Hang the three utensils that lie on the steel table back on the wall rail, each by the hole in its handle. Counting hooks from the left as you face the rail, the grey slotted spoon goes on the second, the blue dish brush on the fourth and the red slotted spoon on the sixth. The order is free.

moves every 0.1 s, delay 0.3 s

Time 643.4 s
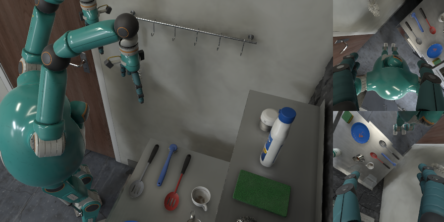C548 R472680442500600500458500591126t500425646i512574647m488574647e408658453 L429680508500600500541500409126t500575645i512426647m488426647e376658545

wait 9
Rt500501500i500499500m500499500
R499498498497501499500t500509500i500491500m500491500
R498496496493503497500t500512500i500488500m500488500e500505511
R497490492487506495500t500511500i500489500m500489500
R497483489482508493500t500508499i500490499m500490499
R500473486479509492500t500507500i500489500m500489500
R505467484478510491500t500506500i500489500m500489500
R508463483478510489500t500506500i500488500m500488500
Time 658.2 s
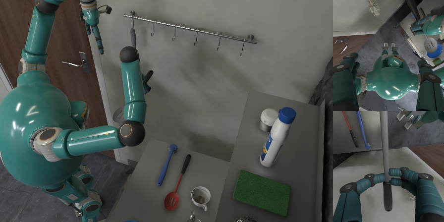C548 R469730490506598519408499539006t500486629i512507630m488511631e471705409 L430680508500600501541501409126t500575645i512426647m488426647e376658545

R498464521501500500500e481472522
R498473515e485480516
R499484509e490488510
R500493504e495494504
R500497501501500499500
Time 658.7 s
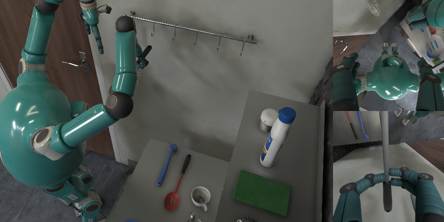C548 R468707503507598520408499540005t500486629i512507630m488510630e461685424 L429680508500600500541500409126t500575645i512426647m488426647e376658545

hold
hold
R500490500
R500481500501501499500
R500475501502501499500e488486504
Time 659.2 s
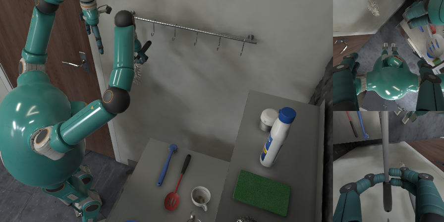C548 R468704504508598520408499540005t500486629i512507630m488510630e459682426 L429680508500600500541501409126t500575645i512426647m488426647e376658545

R501476503502500499500e486484505
R504482509501500499500e487488513
R507491513m500495498
R506496513
R505502510
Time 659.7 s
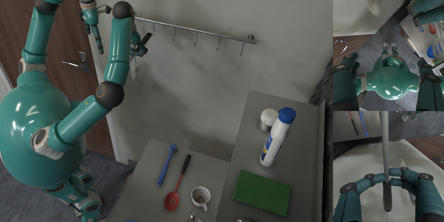C548 R468694505509597523408499540005t500486629i512507630m488510630e454677428 L429680508500600500541500409126t500575645i512426647m488426647e376658545

R503506505
R501508501
R500509500
R500509500
R500508499
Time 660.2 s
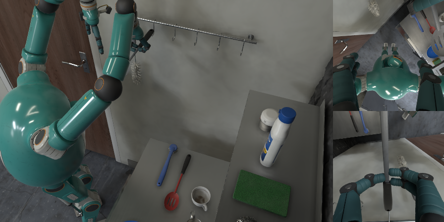C548 R470694511509597523409499540006t500486629i512507630m488510631e452676435 L429680508500600500541500409126t500575645i512426647m488426647e376658545

R500506498
R499503499
R500502501
hold
hold
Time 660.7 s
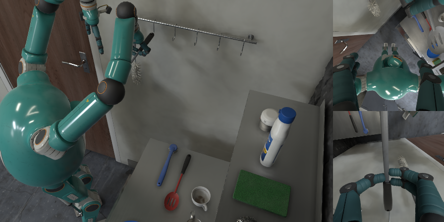C548 R470698510510597523409500541006t500486629i512507630m488510631e454678433 L429680508500600500541500409126t500575645i512426647m488426647e376658545

hold
R500503500503500499500
R501506501506500498500
R502510502509500497500
R502512503512499496500
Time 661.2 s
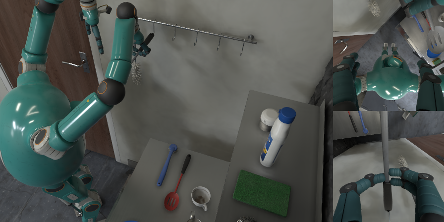C548 R470699511510597523409499540006t500486629i512507630m488510631e454678433 L429680508500600500541500409126t500575645i512426647m488426647e376658545

R502513503513499495500
R503514504513500495500
R503515506514499495500
R504516507515498495500
R505517507516498495500
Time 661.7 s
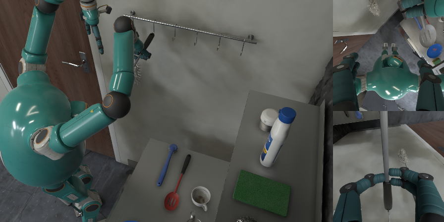C548 R472705512516589542408498540006t500486629i512507630m488510631e459682421 L430680508500600500541500409126t500575645i512426647m488426647e376658545

R506517508516499494500t500505498i500495497m500496498
R505516510516499494500
R505515511516498494500
R506514512516497494500
R507513512516498494500
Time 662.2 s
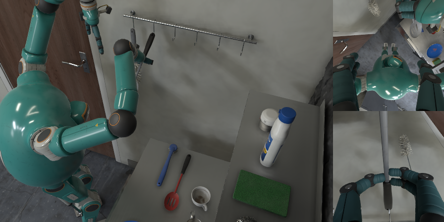C548 R474713517523572565407497537006t500486630i512507630m488510631e465691408 L430680508500600500541500409126t500575645i512426647m488426647e376658545

R508512513516498494500
R507512514516498494500
R507510516516497493500
R507509517515497493500t500506497
R508508517515498493500t500507496i500494496m500495497
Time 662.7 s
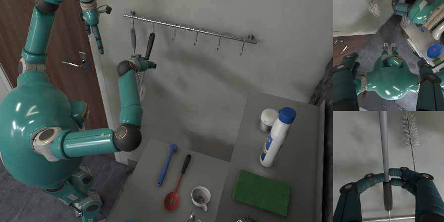C548 R478720524527547584405496532006t500486630i512507630m488510631e469701401 L429680508500600500541500409126t500575645i512426647m488426647e376658545

R508507518516498493500t500508496i500493496m500494497
R508506518516497492500e510555513
R509504517515498492500e507559515
R508503514512499494500e503550514
R505502509508499496500e500535511
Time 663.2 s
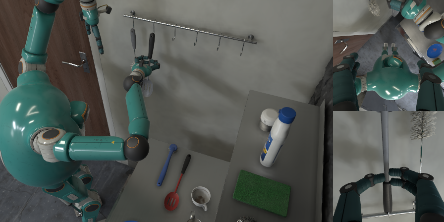C548 R481724533526518595404499527006t500486630i512507630m488510630e474720404 L429680508500600500541500409126t500575645i512426647m488426647e376658545

R502501504504500498500
hold
hold
hold
Rt500506497i500494497m500496498
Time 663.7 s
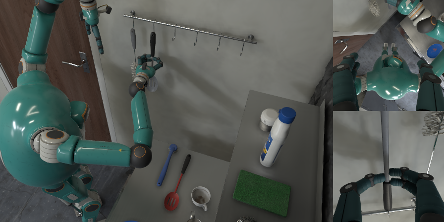C548 R484725539526500597403502526006t500486630i512507630m488510630e476741410 L429680508500600500541500409126t500575645i512426647m488426647e376658545

Rt500502499i500498499m500499499
Rt500499500i500501500m500501500e499504501
Rt500498500i500502500m500502500
Rt500497500i500503500m500503500
Rt500496500i500504500m500504500
Rt500490500i500513500m500510500
Rt500493500
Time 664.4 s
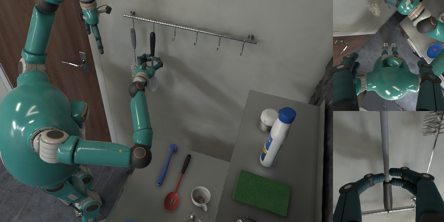C548 R484725539526500597403502526009t500484630i512509631m488512631e475743410 L429680508500600500541500409126t500575645i512426647m488426647e376658545

Rt500496500
hold
hold
hold
hold
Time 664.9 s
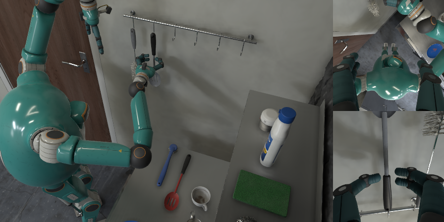C548 R484725539526501597403502526028t500476630i512521631m488521631e475743410 L429680508500600500541500409126t500575645i512426647m488426647e376658545

hold
R500500499e500506501
R499500497e499508499
R498500493e499508496
R496498486e498508489
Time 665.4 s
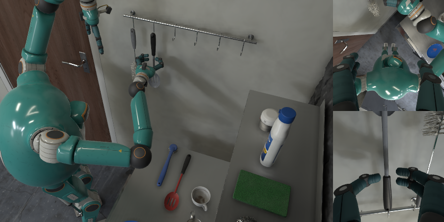C548 R484725539526501597403502526029t500476630i512522631m488522631e475743410 L429680508500600500541500409126t500575645i512426647m488426647e376658545

R494500479e496512483
R492498474e494515480
R492498473e493516480
R495500483e496511487
Re499504496
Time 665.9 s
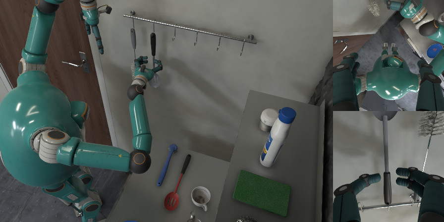C548 R483725534526501597403502526029t500476630i512522631m488523631e474748406 L430680508500600500541500409126t500575645i512426647m488426647e376658545

hold
hold
R502505495499500500500
R505512489497499500500
R509522480494499500500
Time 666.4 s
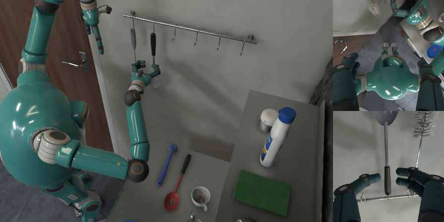C548 R480724526526501597403502526029t500476630i512522631m488523631e473752400 L430680508500600500541500409126t500575645i512426647m488426647e376658545

R512530472491499501500
R513535467489500501500e489477459
R514535466488500502500
R514535465487500502500
R515536464487500503500
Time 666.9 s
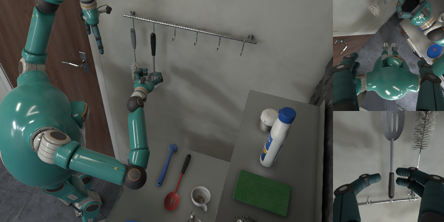C548 R483731519525507597403504525029t500476630i512522631m488523631e470749390 L430680508500600500541500409126t500575645i512426647m488426647e376658545

R515536464486500503500e485465475
R515535464485500503500e486466480
R514533464485501504500e488475485
R514535464485501505500
R514534464484501505500
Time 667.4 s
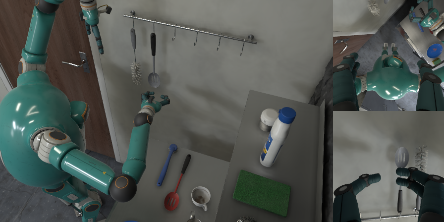C548 R492753499524532592403506523029t500476630i512523631m488523631e463733372 L430680508500600500541500409126t500575645i512426647m488426647e376658545

R514533464484501505500
R513535463484501506500
R514535463484502506500
R514534464483502505500
R514534464483503505500
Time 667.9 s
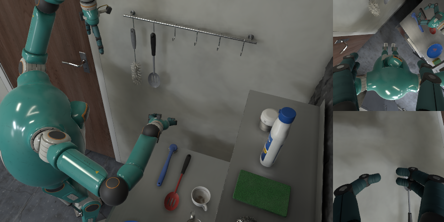C548 R499771479522558579403505523029t500476630i512523631m488523631e458726365 L430680508500600500541500409126t500575645i512426647m488426647e376658545

R514534464484503506500
R514534464484503506500
R514534464484503506500
R514535464485503506500
R514535465486503506500e507506509
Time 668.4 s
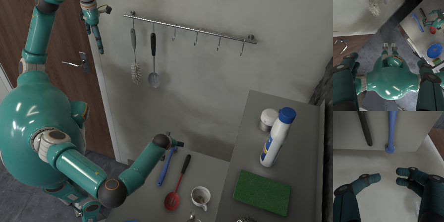C548 R506789461518578559403503526029t500476630i512523631m488523631e457727364 L430680508500600500541500409126t500575645i512426647m488426647e376658545

R513534466486503505500
R513531469487503504500
R510529472489503504500
R508520481492502502500
R505511488495502501500
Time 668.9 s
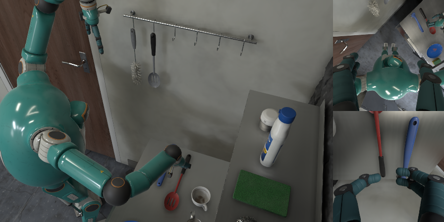C548 R515809439511594533405500531029t500476630i512523631m488523631e460731368 L429680508500600500541500409126t500575645i512426647m488426647e376658545

R502505495
hold
hold
R500500500
R499502500
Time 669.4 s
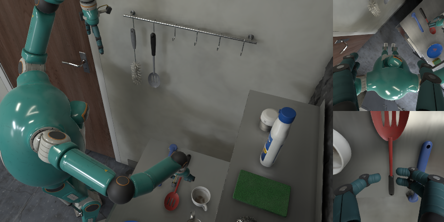C548 R518819430507598520406500534029t500476630i512523631m488523631e462734371 L430680508500600500541500409126t500575645i512426647m488426647e376658545

R497513500
R495524500500501500500
R496527500
R498522500
R499516500
R500510500
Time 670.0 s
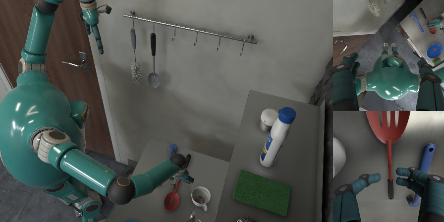C548 R517824430508598520406500535029t500476630i512523631m488523631e463737371 L429680508500600500541500409126t500575645i512426647m488426647e376658545

R500505500
hold
hold
hold
R500501500
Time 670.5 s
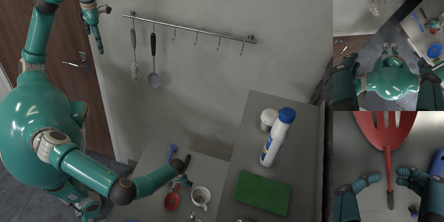C548 R516832430508598520406500535029t500476630i512523631m488523631e463741372 L429680508500600500541500409126t500575645i512426647m488426647e376658545

R500503500
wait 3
Rt500507500i500496501m500495500
hold
Ri500496501m500495500
Ri500496501m500495500
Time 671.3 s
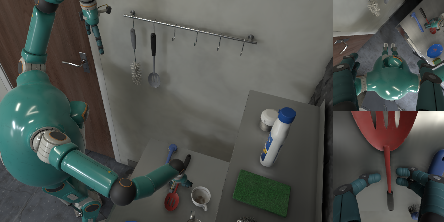C548 R516833430508598520406500535029t500476630i512522630m488523631e463741372 L429680508500600500541500409126t500575645i512426647m488426647e376658545

Rt500502500i500496501m500495500
Ri500496501m500495500
Rt500503500i500496501m500495500
Rt500504499i500496501m500495500
Rt500504499i500496501m500495500
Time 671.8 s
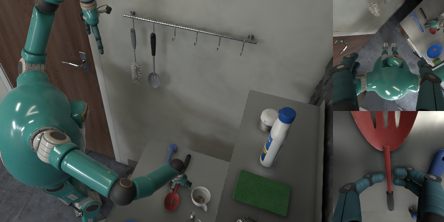C548 R516833430508598520406500535016t500483630i512516630m488516631e463741372 L429680508500600500541500409126t500575645i512426647m488426647e376658545

Rt500504500i500496501m500495500
Rt500499500i500496501m500500499
Rt500500499i500501500m500499499
Rt500503497i500499499m500497498
Rt500507496i500497498m500494497
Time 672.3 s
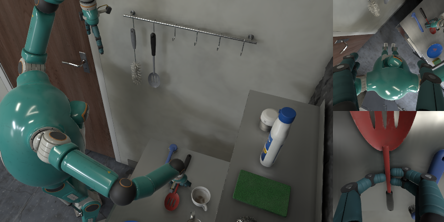C548 R516833430508598520406500535006t500487630i512511630m488510631e463741372 L429680508500600500541500409126t500575645i512426647m488426647e376658545

Rt500508496i500495498m500493497
hold
R500499500
R500495500i500495498
R501489500t500507496
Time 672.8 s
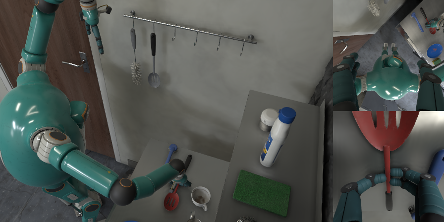C548 R516833430508598520406500535004t500488629i512510629m488509630e463741372 L429680508500600500541500409126t500575645i512426647m488426647e376658545

R501482500
R499479500
R499478500
R500483500
hold
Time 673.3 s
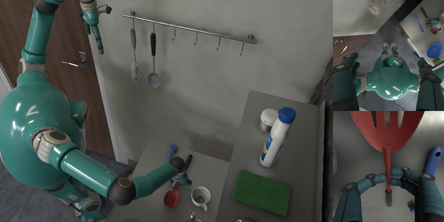C548 R516827430508598520406500535004t500488629i512509630m488509631e463739371 L429680508500600500541500409126t500575645i512426647m488426647e376658545

R500498500
hold
hold
R502493502501501500500
R505485505501502499500
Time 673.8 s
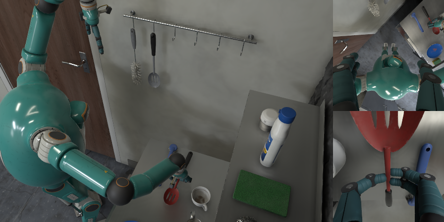C548 R516822430508598520406500535004t500488629i512509630m488509631e462736370 L430680508500600500541500409126t500575645i512426647m488426647e376658545

R508471511502503497500
R510460515502504496500
R512453517503505496500e502480504
R514451518503505496500
R514450519503505496500
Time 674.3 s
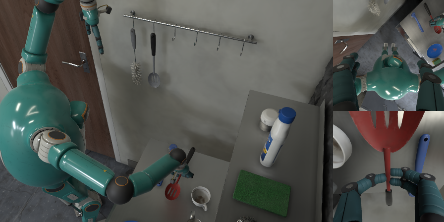C548 R518815432510597522407501538004t500488629i512509630m488509631e462733370 L430680508500600500541501409126t500575645i512426647m488426647e376658545

R513450519502505495500
R512450519502505495500
R512451519502505496500
R513451519503505496500t500506497m500493496
R513450520503505495500
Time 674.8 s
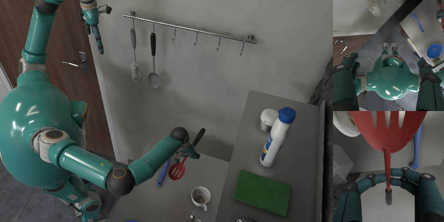C548 R526786443521594525412508547004t500488629i512509630m488509631e463724373 L429680508500600500541501409126t500575645i512426647m488426647e376658545

R512450519502505494500
R512450519502505494500
R512450519503506494500
R512451519503506494500
R512451519503506494500e503480522
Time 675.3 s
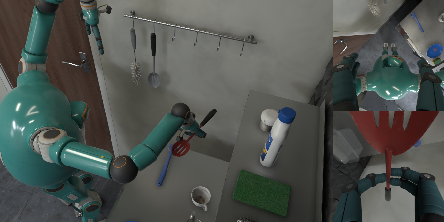C548 R532762452531591527417512555003t500488629i512509629m488509631e466717380 L430680508500600500541501409126t500575645i512426647m488426647e376658545

R512450518503506494500
R512449518503506493500
R512452518504507493500
R511455516504507493500
R510462513503506494500
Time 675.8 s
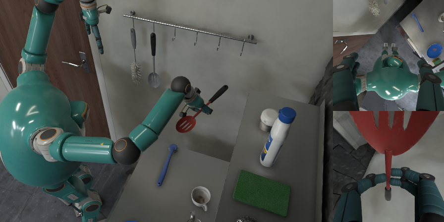C548 R540733463544585527426518565003t500488629i512509629m488509631e468707391 L429680508500600500541500409126t500575645i512426647m488426647e376658545

R507473509503504495500i500495497m500492495
R504483505502503497500
R502492502
hold
hold
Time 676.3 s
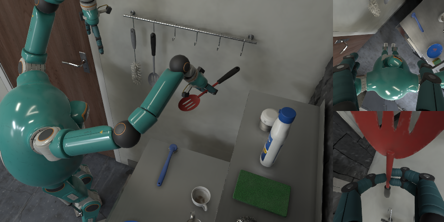C548 R545713470556579527435520573002t500489629i512508629m488508631e468699403 L429680508500600500541500409126t500575645i512426647m488426647e376658545

hold
R500498499499499498500
R500496498499497497500
R499493497498496497500
R499492496497495496500
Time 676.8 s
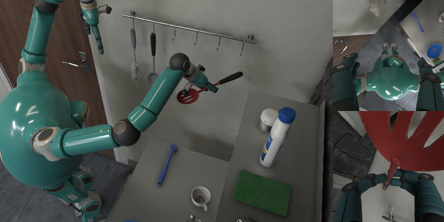C548 R545712471556578527436521574001t500489628i512507628m488508630e468698404 L429680508500600500541500409126t500575645i512426647m488426647e376658545

R499490496496494495500
R500490496496494494500t500506498i500498500m500492496
R499490496496494494500
R499490495496494495500
R500490495496494495500
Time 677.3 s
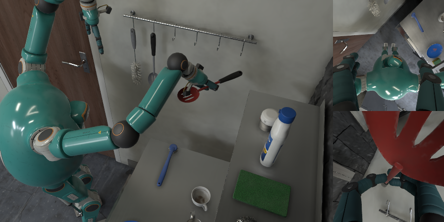C548 R545708469559575528432528568000t500489628i512506628m488508630e467698402 L429680508500600500541500409126t500575645i512426647m488426647e376658545

R500491497496494495500
R499494498497495497500
R499496498498497498500
hold
hold
